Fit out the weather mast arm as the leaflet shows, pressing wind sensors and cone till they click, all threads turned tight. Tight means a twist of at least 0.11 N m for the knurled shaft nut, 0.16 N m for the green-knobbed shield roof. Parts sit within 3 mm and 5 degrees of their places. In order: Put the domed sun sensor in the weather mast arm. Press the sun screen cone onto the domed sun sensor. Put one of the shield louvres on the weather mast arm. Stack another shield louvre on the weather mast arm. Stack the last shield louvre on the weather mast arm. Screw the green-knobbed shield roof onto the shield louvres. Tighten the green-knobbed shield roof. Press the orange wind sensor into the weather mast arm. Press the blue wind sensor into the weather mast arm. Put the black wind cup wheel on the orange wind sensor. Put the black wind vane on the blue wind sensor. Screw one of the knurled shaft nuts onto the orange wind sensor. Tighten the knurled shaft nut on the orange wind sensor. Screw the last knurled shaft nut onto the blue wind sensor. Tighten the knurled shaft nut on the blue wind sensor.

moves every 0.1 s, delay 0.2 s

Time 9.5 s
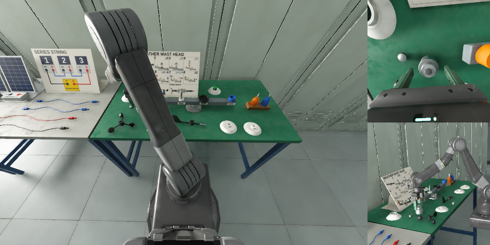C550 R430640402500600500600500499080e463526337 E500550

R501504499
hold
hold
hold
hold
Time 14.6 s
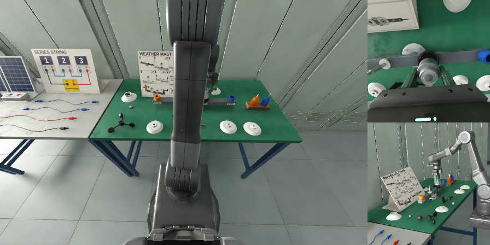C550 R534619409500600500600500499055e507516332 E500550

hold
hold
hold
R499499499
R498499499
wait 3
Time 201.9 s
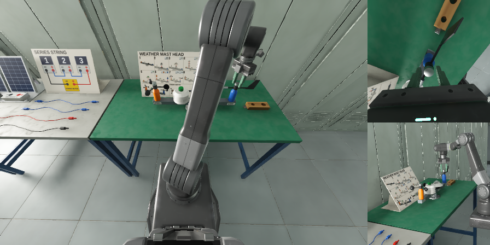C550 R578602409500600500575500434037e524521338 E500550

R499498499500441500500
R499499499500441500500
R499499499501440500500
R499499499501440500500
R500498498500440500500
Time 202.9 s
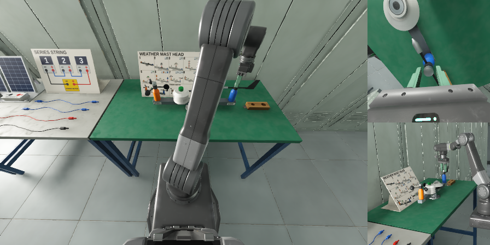C550 R578602409500600500520500598037e524520337 E500550

R500499499500462500500
R500499498501474500500
R499499499500487500500
hold
hold
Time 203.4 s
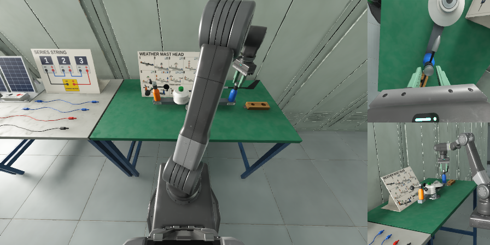C550 R578602409500600500460500591037e524521337 E500550

hold
R499499498501500500463
hold
hold
hold
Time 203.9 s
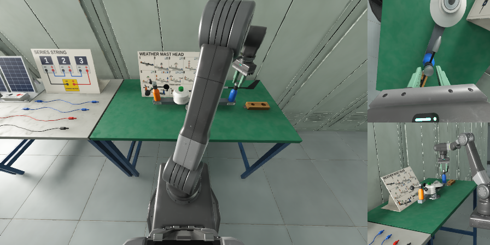C550 R578602409500600500460500591026e524520337 E500550

hold
hold
R499499499500507500500
R499499499500524500500
R499499499500541500500
R499499499500552500500
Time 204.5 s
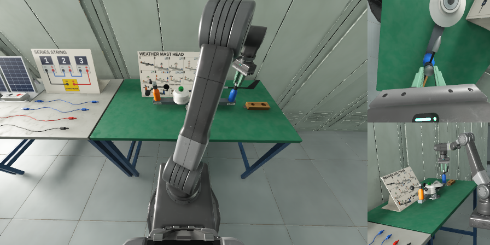C550 R578602409500600500467500595024e524520337 E500550

R499499499499557500500
R499499499499559500500
R499499499500560500500
R499499499500560500500
R499499499499560500500
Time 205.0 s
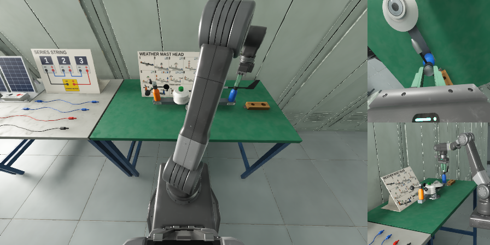C550 R578602409500600500561500579024e524520337 E500550

R499499499499560500500
R499499499500560500500
R499499499500560500500
R499499499500560500500
R499500499500560500500
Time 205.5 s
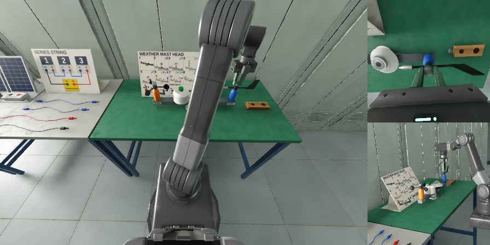C550 R578602409500600500598500481024e524520337 E500550

R499500499500560500500
R499500499500560500500
R499500499500560500500
R499500499500560500500
R499500499500560500500
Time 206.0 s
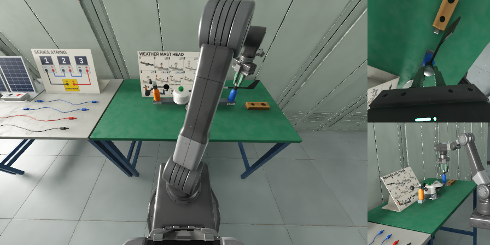C550 R578602409500600500527500404024e524520337 E500550

R499500499500560500500
R499500499500559500500
R499500499500556500500
R499500499500549500500
R499500499500538500500
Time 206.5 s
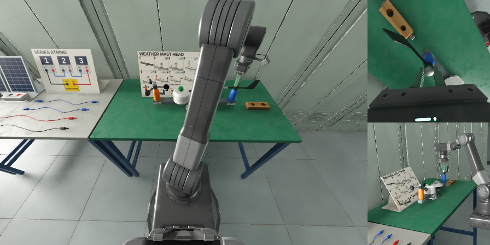C550 R578602409500600500420500439024e524520337 E500550

R499500499500526500500
R499500499500513500500
hold
hold
R499500499500500500513
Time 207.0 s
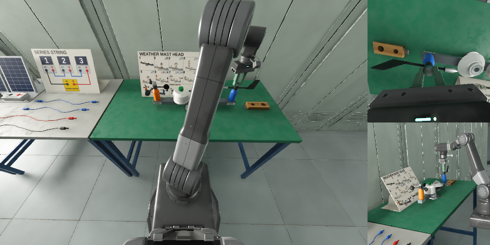C550 R578602409500600500403500477024e524520337 E500550

hold
hold
hold
R500498499500498500500
R500498499500484500500
R499499499500467500500
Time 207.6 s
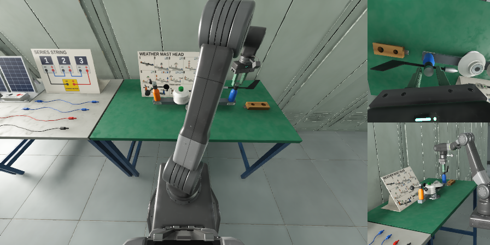C550 R578602409500600500403500477037e524520337 E500550

R499499499500453500500
R499499499500445500500
R499499499500441500500
R499499499500440500500
R499499499501440500500
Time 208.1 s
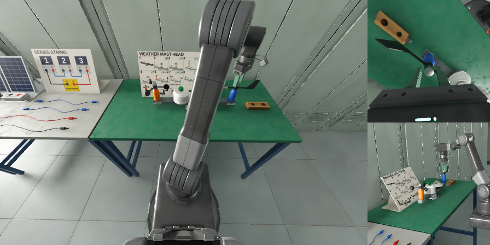C550 R578602409500600500444500417037e524521338 E500550

R499499499501440500500
R499499498500440500500
R499499499499440500500
R499499499500440500500
R499499499500440500500
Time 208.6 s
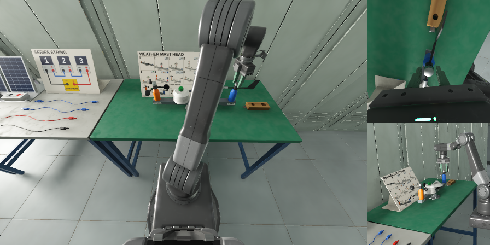C550 R578602409500600500550500413037e524520338 E500550

R500499498500440500500
R499499499500440500500
R499499499500440500500
R499499499500440500500
R499499499500440500500
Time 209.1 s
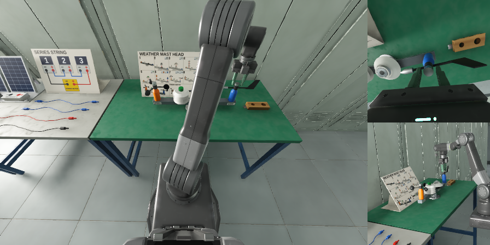C550 R578602409500600500600500506037e524521337 E500550

R499499499501440500500
R499499499501440500500
R500499499500441500500
R499499499500443500500
R499499499500447500500
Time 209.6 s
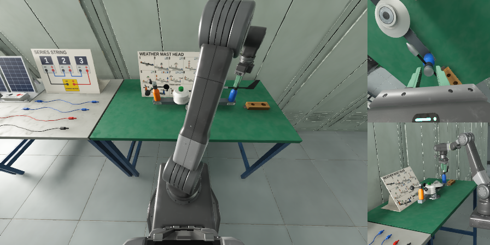C550 R578602409500600500530500595037e524521338 E500550

R499499499501457500500
R499499499501467500500
R499499499500481500500
R499499499500493500500
hold
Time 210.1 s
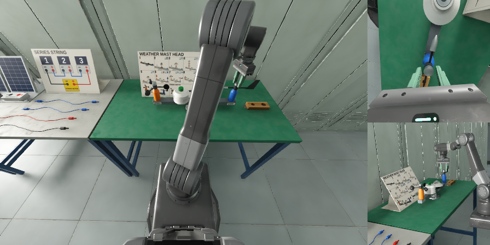C550 R578602409500600500461500592037e524521338 E500550

hold
R499499498500500500463
hold
hold
hold
hold
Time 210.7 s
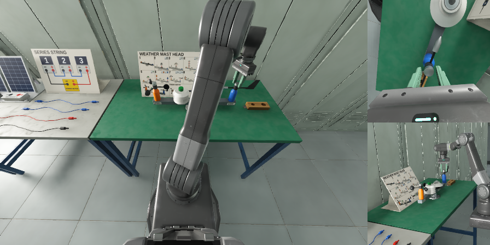C550 R578602409499600500460500591024e524521337 E500550

hold
R500499499500507499500
R500499499500524499500
R500499499500540500500
R499499499500552500500
R499499499500558499500
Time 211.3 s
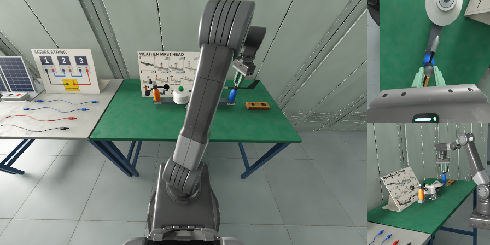C550 R578602409500600500491500600024e524521338 E500550

R500499499500560500500
R500499499500560500500
R499499499500560500500
R499499499500560500500
R499499499499560500500
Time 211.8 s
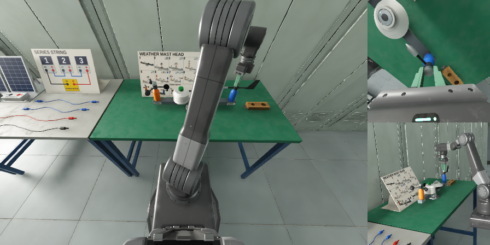C550 R578602409500600500584500555024e524520337 E500550

R499499499499560500500
R499499499500560500500
R499499499500560500500
R500499499500560500500
R499499499500560500500
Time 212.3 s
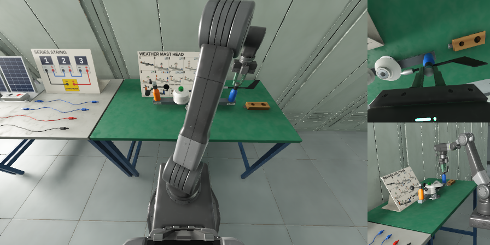C550 R578602409500600500591500459024e524521338 E500550

R499499499500560500500
R499499499500560500500
R499499499500560500500
R499499499500560500500
R499499499500560500500
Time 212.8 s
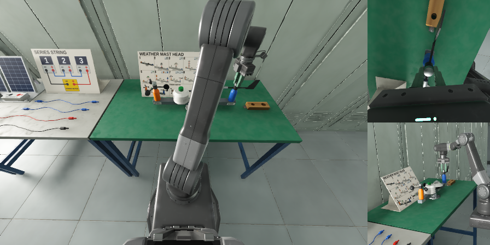C550 R578602409500600500505500400024e524520337 E500550

R499499499500558500500
R499499499500555500500
R499499499500549500500
R499499499500538500500
R499499499500526500500
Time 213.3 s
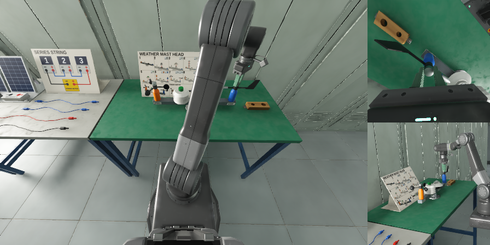C550 R578602409500600500415500447024e524520337 E500550

R499499499500513500500
hold
hold
R499499499500500500513
hold
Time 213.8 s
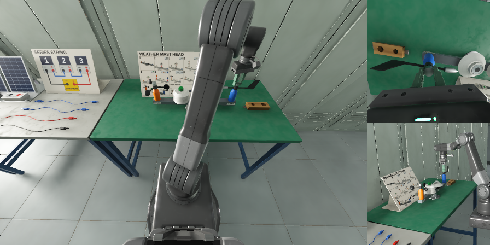C550 R578602409500600500403500476024e524520337 E500550

hold
hold
R499499499500499500500
R500499499500485500500
R500499499500467500500
R499499499500453500500
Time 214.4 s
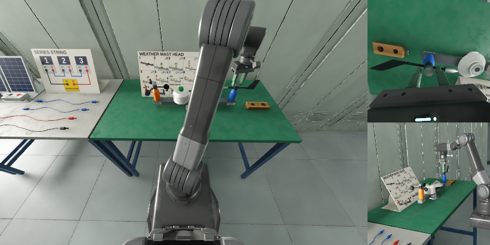C550 R578602409500600500405500468037e524520337 E500550

R499499499500445500500
R499499499500441500500
R499499499500440500500
R499499499500440500500
R499499499500440500500
